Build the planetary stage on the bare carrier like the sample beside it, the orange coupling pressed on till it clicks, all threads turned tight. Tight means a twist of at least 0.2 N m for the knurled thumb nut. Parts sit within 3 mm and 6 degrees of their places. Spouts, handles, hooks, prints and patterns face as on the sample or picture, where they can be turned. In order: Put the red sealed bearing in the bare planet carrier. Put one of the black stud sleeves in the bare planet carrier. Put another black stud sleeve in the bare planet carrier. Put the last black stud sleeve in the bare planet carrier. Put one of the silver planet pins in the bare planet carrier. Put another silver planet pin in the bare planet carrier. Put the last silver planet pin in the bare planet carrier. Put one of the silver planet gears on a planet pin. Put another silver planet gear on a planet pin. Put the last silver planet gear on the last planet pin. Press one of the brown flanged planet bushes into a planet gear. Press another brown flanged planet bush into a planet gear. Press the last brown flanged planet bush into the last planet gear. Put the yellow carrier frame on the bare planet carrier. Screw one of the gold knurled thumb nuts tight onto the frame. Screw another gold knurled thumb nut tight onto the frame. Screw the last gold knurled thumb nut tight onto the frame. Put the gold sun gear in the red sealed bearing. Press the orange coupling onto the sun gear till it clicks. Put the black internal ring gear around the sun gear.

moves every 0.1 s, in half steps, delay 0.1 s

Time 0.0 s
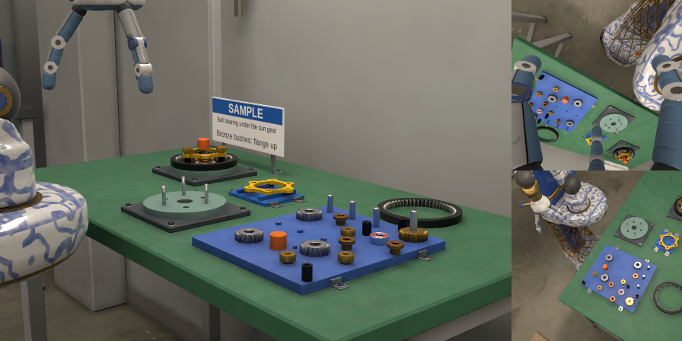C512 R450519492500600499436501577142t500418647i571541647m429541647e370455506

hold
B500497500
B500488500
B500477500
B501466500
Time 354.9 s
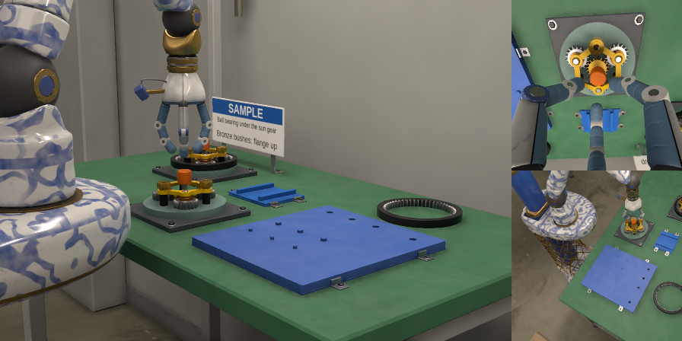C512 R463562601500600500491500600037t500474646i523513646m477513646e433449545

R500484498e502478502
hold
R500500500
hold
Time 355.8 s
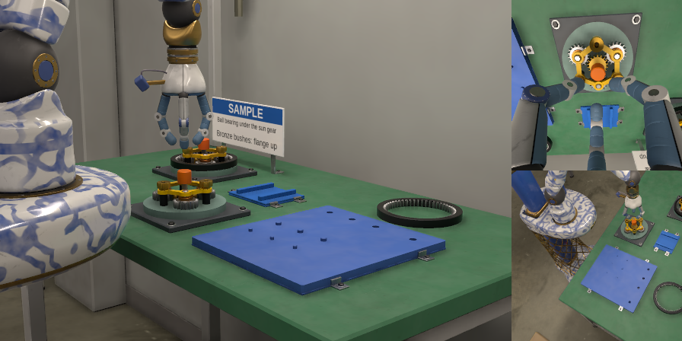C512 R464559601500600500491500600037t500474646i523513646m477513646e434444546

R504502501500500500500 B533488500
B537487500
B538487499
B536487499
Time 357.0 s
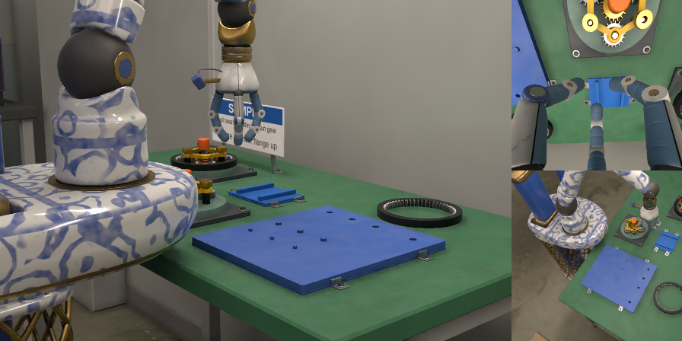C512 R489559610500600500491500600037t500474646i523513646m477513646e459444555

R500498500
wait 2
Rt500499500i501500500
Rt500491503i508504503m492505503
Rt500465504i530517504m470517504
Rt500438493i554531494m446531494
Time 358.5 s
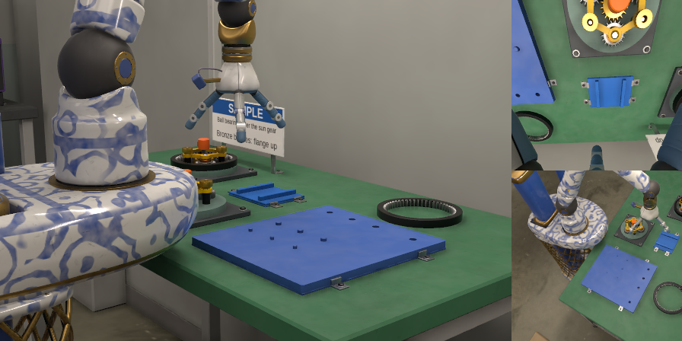C512 R489559610500600500491500600142t500392627i595555629m405555629e459444555

R552504490t500505505
R583508484t500505504i496498502m503498502
R603510483t500505504i495497503m505497502
R613512480t500502502i498499502m502499502
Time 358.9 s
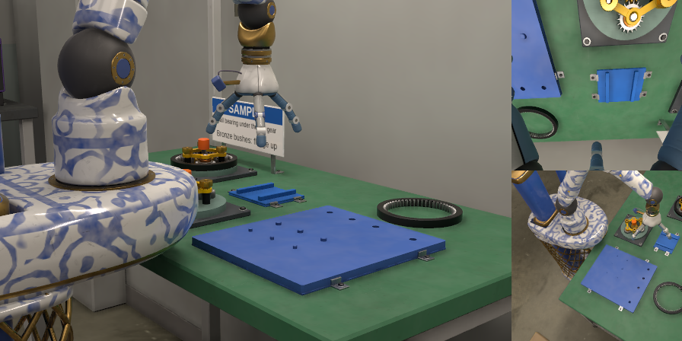C512 R501560608500600500491500600142t500398633i589552633m410552632e464445556

R616512478t500510506i487492509m513493509
R616512478t500501500i499499501m502499501
R616512478t500499500i501500499
R615516480t500497499
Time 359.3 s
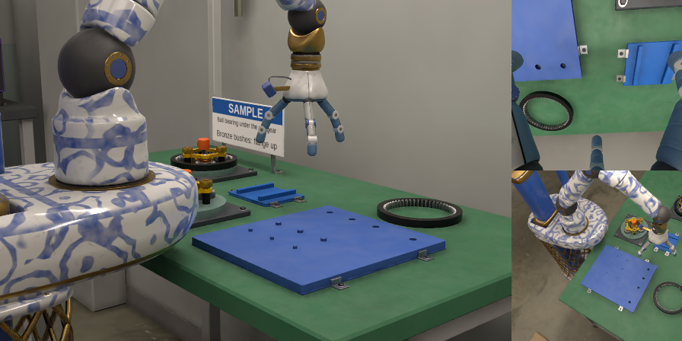C512 R528563603499600500491500600142t500402635i584548637m416548637e480454558

R613518480m498501499
R613522480
R611524480
R609532479
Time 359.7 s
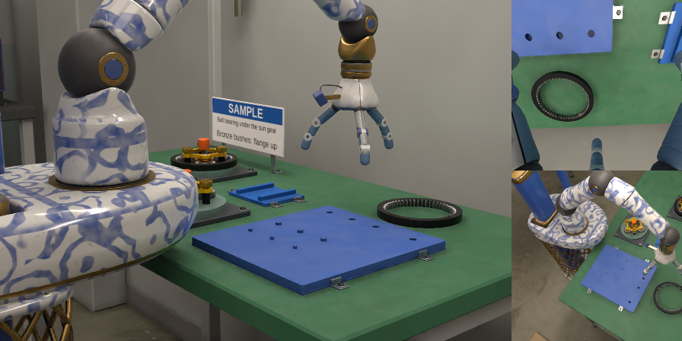C512 R549567599499600500491500600142t500401636i586549636m414550635e490462558

R607538481
R601554484
R591568485
R564572490
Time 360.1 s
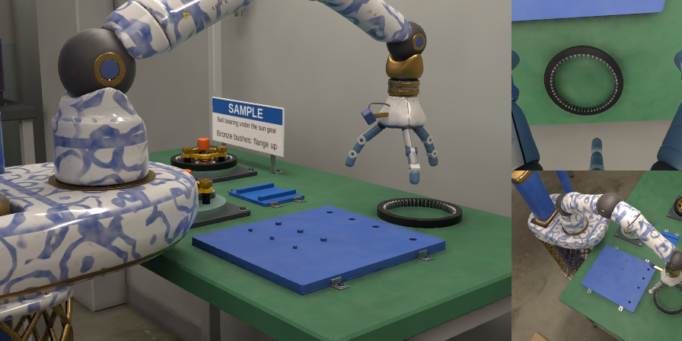C512 R571576595499600500491500600142t500401636i586549635m414550636e504480558

R535566494500498496500
R514544500
R504518500500500498500
hold
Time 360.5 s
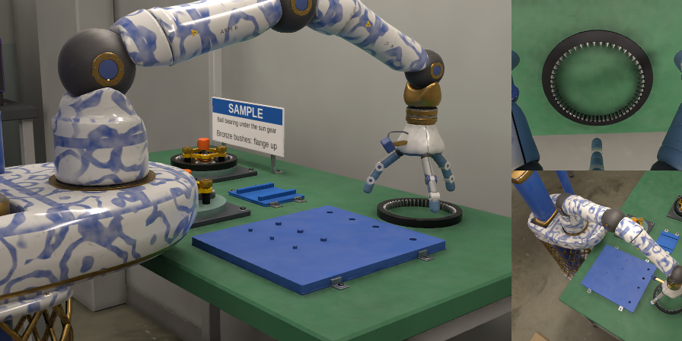C512 R578588594500600500491500600142t500401636i586549635m414550636e511495558

hold
hold
R505502507
R511506511
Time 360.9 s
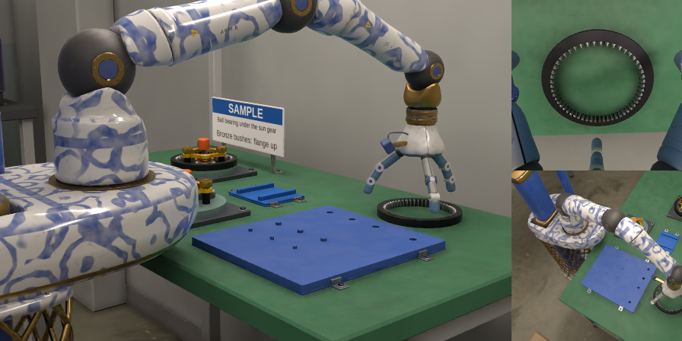C512 R578587594500600500491500600142t500401636i586549635m414550636e511495558

R509512509
R503516504
R500520502
R500524500
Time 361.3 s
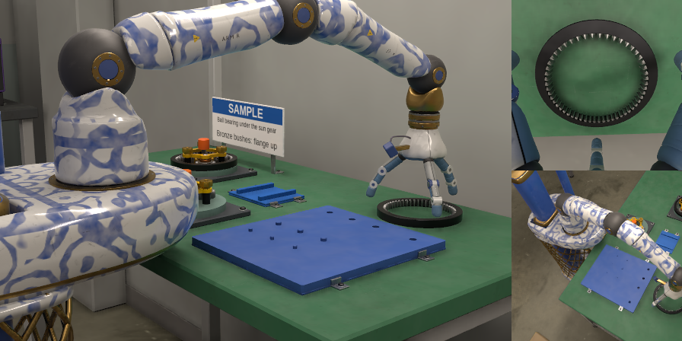C512 R579590595500600500491500600142t500401636i586549635m414550636e512499559

R502522500
R500518500
hold
hold
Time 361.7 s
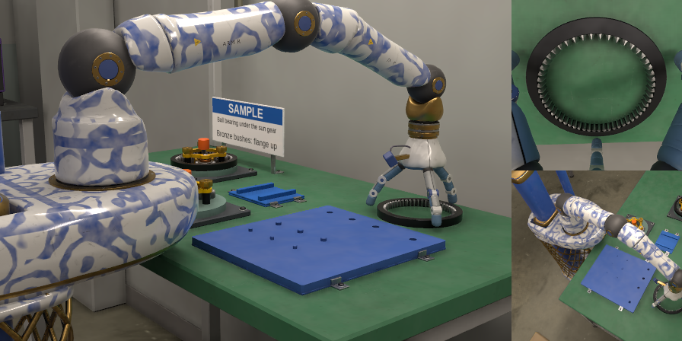C512 R579595596500600500491500600142t500401636i586549635m414550636e512503559

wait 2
Rt500506504i496498504m505497504
hold
Rt500506504i495497504m505497504
Rt500504503i494497504m504498503
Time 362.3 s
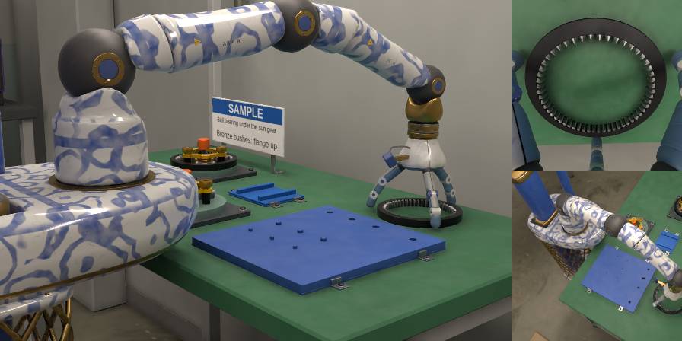C512 R579594596500600500491500600142t500406639i583548639m418547639e512503559

Rt500504503i494497504m504498503
Rm504498503
R500500500t500498499i499499501m504498503
Rt500506502i491495504m508495504
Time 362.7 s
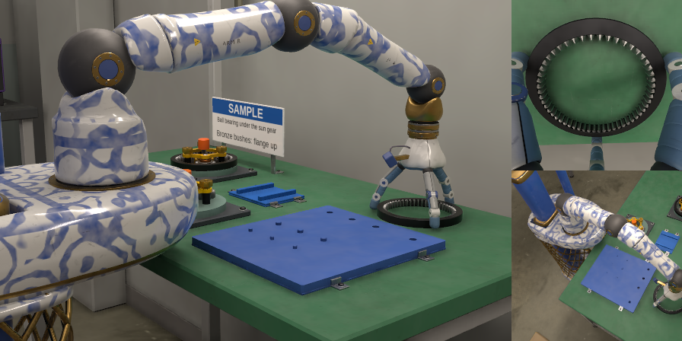C512 R579594596500600500491500600142t500408641i579545642m422545642e512503559

Rt500515506i480489508m518489507
Rt500522507i471484509m527484508
R500496498t500521507i472484509
R500488498m526485508
R498478500
R494466501
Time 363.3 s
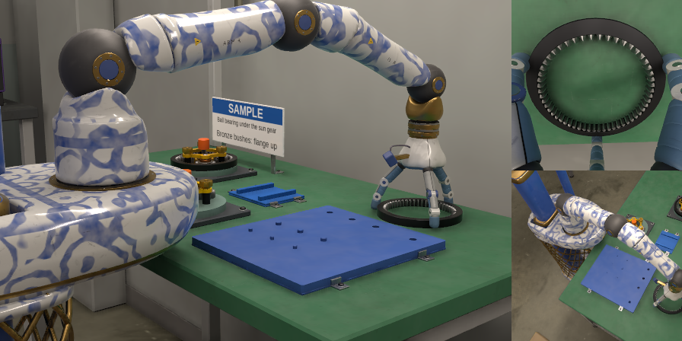C512 R579594595500600499491501600142t500411642i576544643m424545642e512502559

R484458502
R472450501
R455448503
R437448502
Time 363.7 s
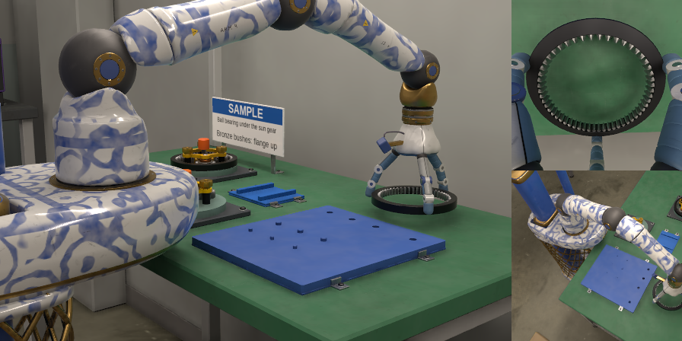C512 R574585596501600500491500600142t500411642i576544643m424545642e508489559

R419452502500498500500
R401452504i474483508m526484508
R389456504
R384462506e429420503
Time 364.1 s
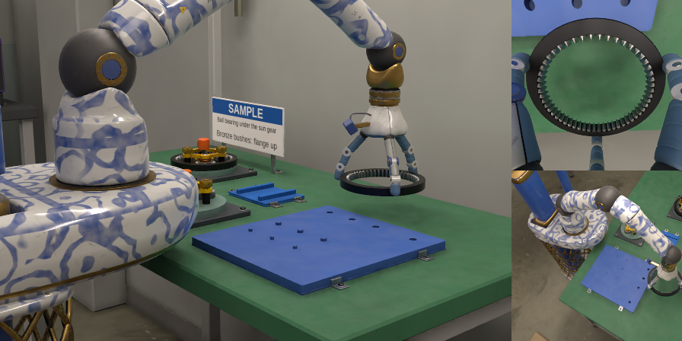C512 R558577597501600500490500599142t500411642i576544643m424544642e500474559

R385468504
R385470504
R385472504
R384476506
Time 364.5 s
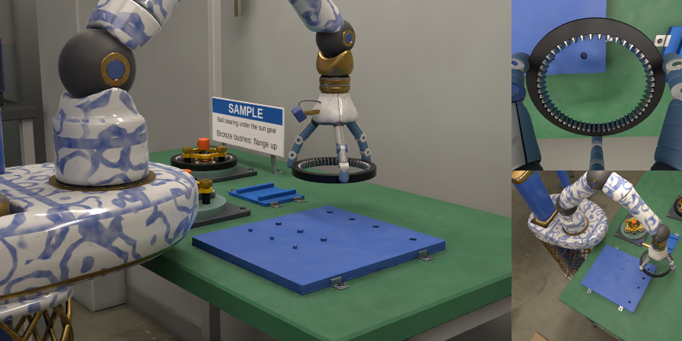C512 R534572598502600501490500599142t500411642i576544643m424544642e486459558

R382480507
R382482506498498502500
R382484506
R382484505
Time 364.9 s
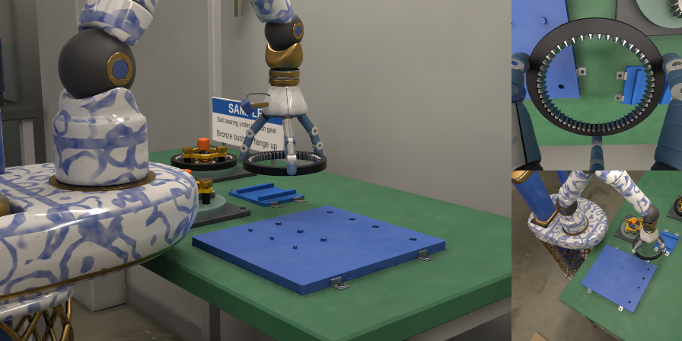C512 R510569599502600500489500599142t500411642i576544643m424544642e472449556

R382488505t500521507m524484508
R382490505
R386492506
R395494505
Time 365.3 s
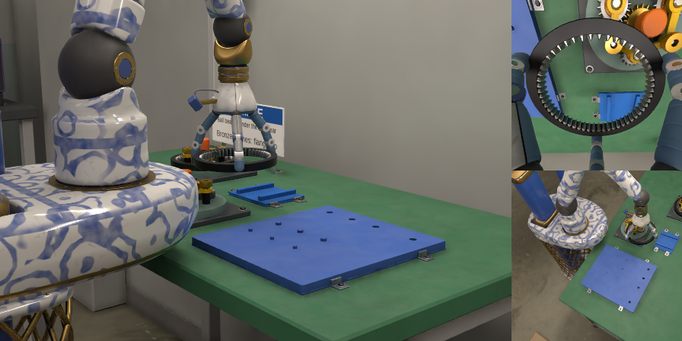C512 R482568600501600500489500599142t500411642i576544643m424544642e457442554

R409498505
R425502503
R441504503500498502500
R457508503
